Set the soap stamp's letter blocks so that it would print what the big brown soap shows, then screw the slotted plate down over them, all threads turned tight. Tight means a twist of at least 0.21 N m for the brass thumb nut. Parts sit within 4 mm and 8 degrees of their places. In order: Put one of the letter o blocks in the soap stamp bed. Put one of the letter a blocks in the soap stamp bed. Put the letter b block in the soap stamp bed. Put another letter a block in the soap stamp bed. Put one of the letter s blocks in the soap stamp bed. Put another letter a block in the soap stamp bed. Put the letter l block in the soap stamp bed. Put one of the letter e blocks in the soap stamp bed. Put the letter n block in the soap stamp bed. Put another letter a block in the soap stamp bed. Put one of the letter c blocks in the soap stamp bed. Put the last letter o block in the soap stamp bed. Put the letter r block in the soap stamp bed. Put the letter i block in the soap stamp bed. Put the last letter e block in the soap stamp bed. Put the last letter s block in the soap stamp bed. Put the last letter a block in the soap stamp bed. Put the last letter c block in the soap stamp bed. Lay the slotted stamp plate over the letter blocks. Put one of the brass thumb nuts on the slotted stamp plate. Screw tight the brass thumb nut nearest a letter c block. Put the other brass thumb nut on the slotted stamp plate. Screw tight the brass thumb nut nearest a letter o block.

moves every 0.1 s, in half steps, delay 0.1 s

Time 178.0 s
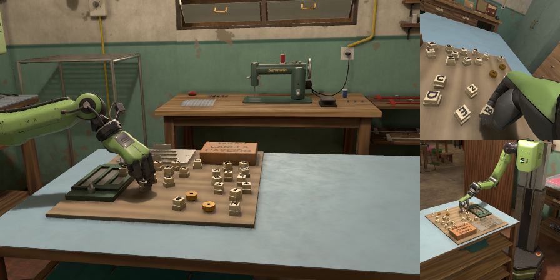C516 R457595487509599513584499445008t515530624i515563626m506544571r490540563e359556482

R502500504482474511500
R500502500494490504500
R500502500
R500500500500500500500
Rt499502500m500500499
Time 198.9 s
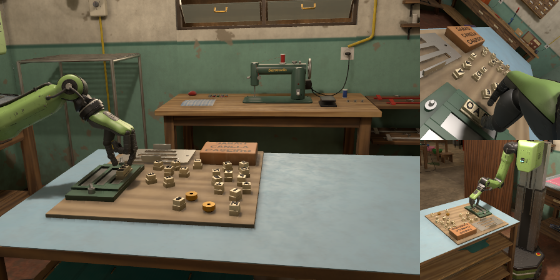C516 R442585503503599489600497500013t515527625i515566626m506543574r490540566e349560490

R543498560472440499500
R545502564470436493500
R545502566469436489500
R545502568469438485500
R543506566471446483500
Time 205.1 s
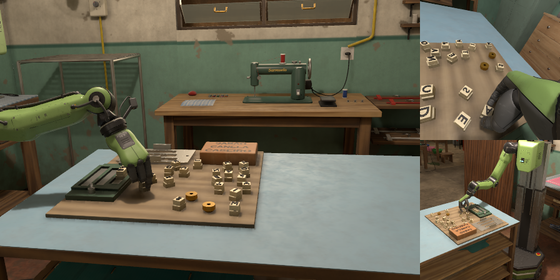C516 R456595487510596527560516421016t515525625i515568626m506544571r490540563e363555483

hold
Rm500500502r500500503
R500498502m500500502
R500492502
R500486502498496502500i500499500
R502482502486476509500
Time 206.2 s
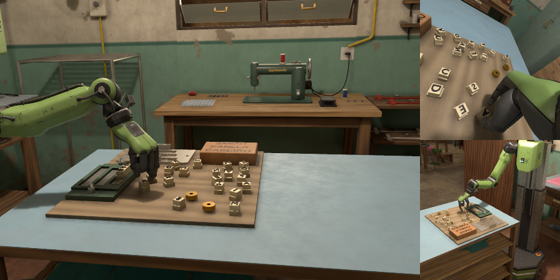C516 R457591487490600501590509458015t515525625i515568626m506544574r490540566e367554485

R496500510458418500500
R494502510456420494500
R492502508455422486500
R490504506457430480500
R492502504471456485500
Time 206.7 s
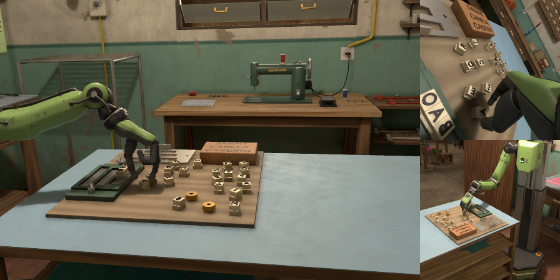C516 R456591488511591460596501528015t515525625i515568626m506544574r490540566e356558485

hold
R502500502
hold
hold
hold
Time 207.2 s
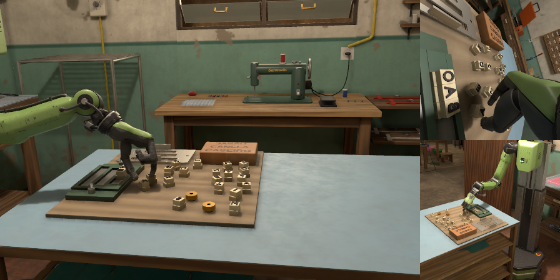C516 R456591488520586454592500540015t515525625i515568626m506544574r490540566e354558485

R496504502486480491500
R494510504471460483500
R492522502473464485500
R494526502484478491500
R498520500
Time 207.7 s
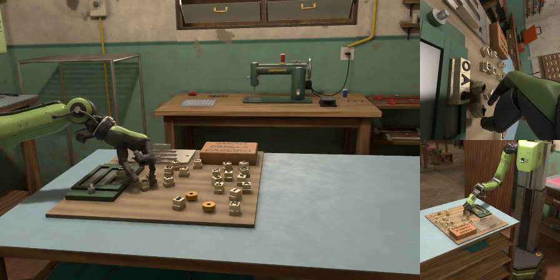C516 R456593488538576447581500559015t515525625i515568626m506544574r490540566e347559485

R500508500498498498500
hold
hold
R500500502500500500500t500505500i500494500
R500500502t500506500
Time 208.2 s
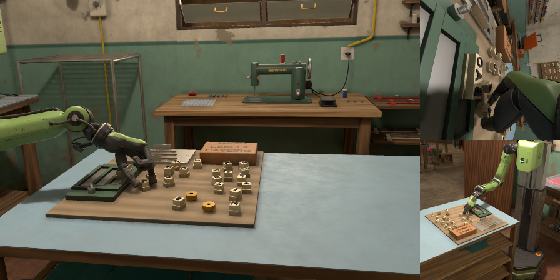C516 R456595488541574447579500561015t515526625i515568626m506544574r490540566e347559485

Rt500506500i501493500
Rt500506500i501493500
Rt501503499i501496499
Ri501496498m500500498r500500498
Rm500500497
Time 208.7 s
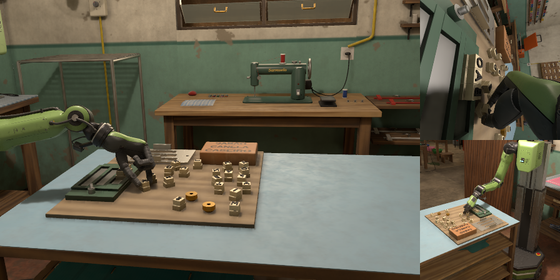C516 R456595488541574447579500561008t515530625i516562626m506544574r490540566e347559485

Ri500497499r500500497
Rt500504499m500500498
hold
hold
R504498498514518509500
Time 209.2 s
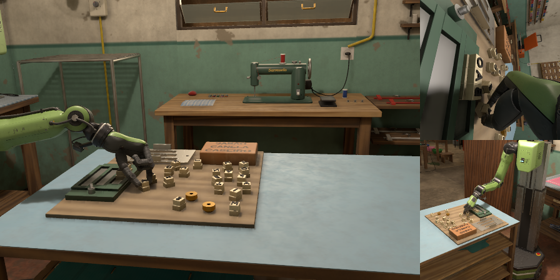C516 R456595488541574447579500561008t515530625i515562626m506544571r490540563e346559485

R508498498529536517500
R508498498533544518500
R506498498533544516500
R506498496533546512500
R506498494532548508500
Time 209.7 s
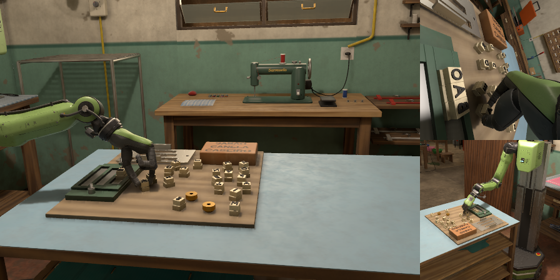C516 R456595488514590459595500532008t514530624i515562626m506544571r490540563e356558486

R504498494532550506500
R504498494532550502500
R502498494532550498500
R500498494530550497500
R500500494530550495500
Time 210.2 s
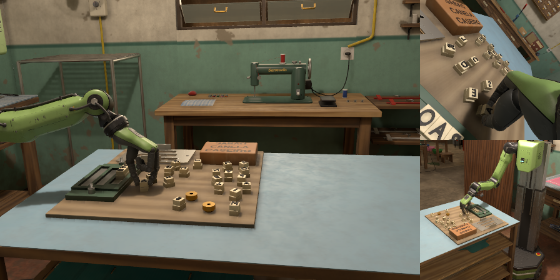C516 R456595488499599486599499486008t514530624i515562626m506544571r490540563e361556485

R500500494530548491500
R498502494531548486500
R496500494531546484500
R494502494533544480500
R494502494531540478500
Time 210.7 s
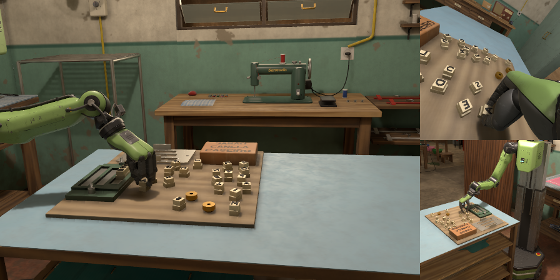C516 R456595487509599514584500445008t514530624i515562626m506544571r490540563e357556481

R496502496519524485500
R500500498508508494500
R500500500
hold
Rt501503499i500498499
